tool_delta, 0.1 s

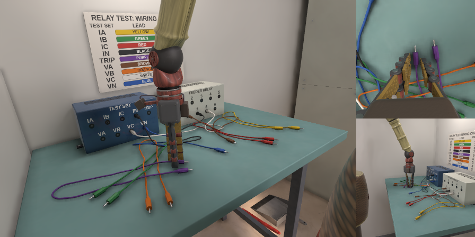R -30 289 499, 0 100 0, -5 0 -100, 22. Base. Camera 309, -2 32 95, 100 7 0

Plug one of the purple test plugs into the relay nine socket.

R500500502500500500490
